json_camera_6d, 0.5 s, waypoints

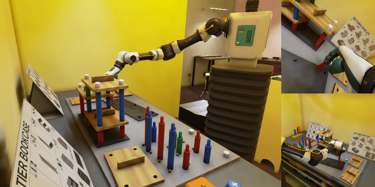R -186 -31 1196, -3 97 25, -81 12 -57, 2, tips 15 37 124, 24 53 125, 6 56 125, -10 43 56, -22 42 51. Base. Camera 450, 1 -96 -30
{"arm": {"position": [-0.186, -0.031, 1.196], "rotation": [0.581, 0.219, -0.784, -0.813, 0.118, -0.570], "gripper": 0.002, "thumb": [0.015, 0.037, 0.124], "index": [0.024, 0.053, 0.125], "middle": [0.006, 0.056, 0.125], "ring": [-0.010, 0.043, 0.056], "little": [-0.022, 0.042, 0.051]}, "base": [0.000, 0.000, 0.000]}

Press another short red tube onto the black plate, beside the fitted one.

{"arm": {"position": [-0.214, -0.042, 1.242], "rotation": [0.482, 0.226, -0.846, -0.874, 0.050, -0.484], "gripper": 0.000, "thumb": [0.016, 0.047, 0.121], "index": [0.022, 0.047, 0.123], "middle": [0.006, 0.051, 0.122], "ring": [-0.010, 0.043, 0.056], "little": [-0.021, 0.042, 0.051]}, "base": [0.000, 0.000, 0.000]}
